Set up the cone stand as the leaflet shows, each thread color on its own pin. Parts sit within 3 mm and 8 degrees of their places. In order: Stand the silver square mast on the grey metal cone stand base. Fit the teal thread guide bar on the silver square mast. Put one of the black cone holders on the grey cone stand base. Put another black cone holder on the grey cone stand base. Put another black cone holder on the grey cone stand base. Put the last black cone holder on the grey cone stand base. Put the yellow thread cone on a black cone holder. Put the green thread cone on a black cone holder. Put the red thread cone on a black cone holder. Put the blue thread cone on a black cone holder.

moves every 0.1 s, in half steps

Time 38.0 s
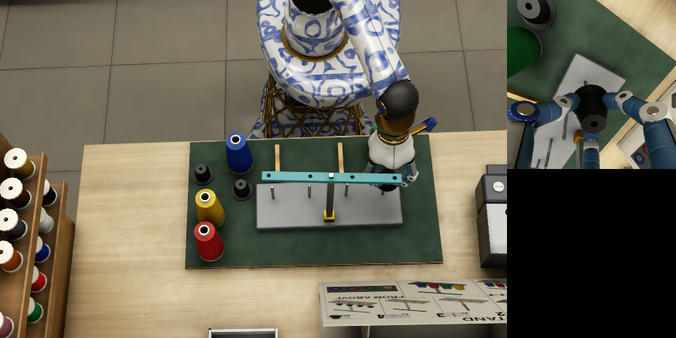C564 R543846406501599485502485401028t500477646i519511647m482510646e508746479

R494504496506500498500
R496512500
R496522500502500500500
R498530500
R500538500e493512476
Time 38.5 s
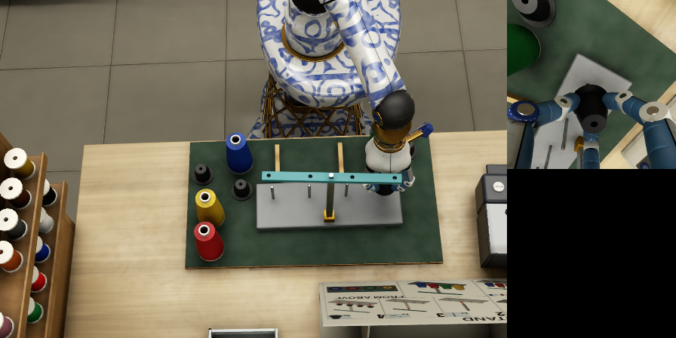C564 R542851406501599488502488401028t500477646i519511647m482510646e508748475

R500546500
R500548500
R500542502
R500532500
R500516500
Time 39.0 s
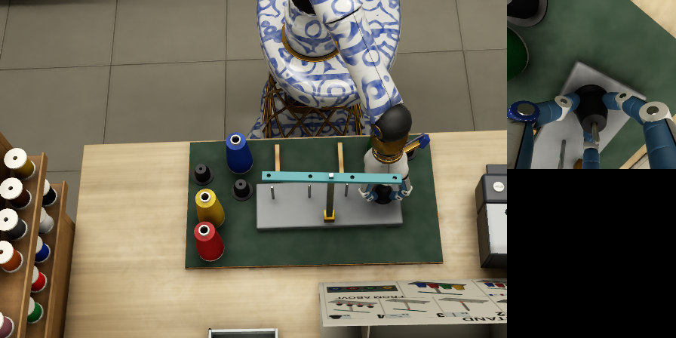C564 R542862405501599488502488401028t500477646i519511647m482510646e507751468

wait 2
Rt500507497i490494495m509496496
R500498500t500503499i497498499m503499499
Rt500499500i501500500m499500500
R500496500500502500500t500499500i501501500m499500500
R500492504500508500500t500498500i501501500m499501500
R500484508500514500500t500498500i502501500m498501500
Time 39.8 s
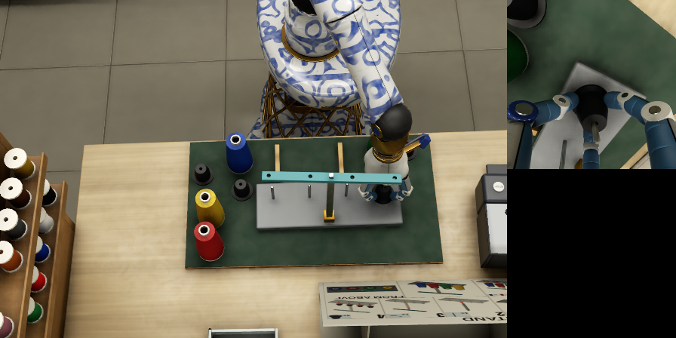C564 R542861406501599488499488401032t500475647i521512647m480511647e507751469

R502472512500524500500t500495500i505503500m494504500
R506462516500530502500t500495500i506504499m493504500
R513460518500534502500t500496500i504503499m495503500
R517462521500536502500i502501500
R521466521500538502500
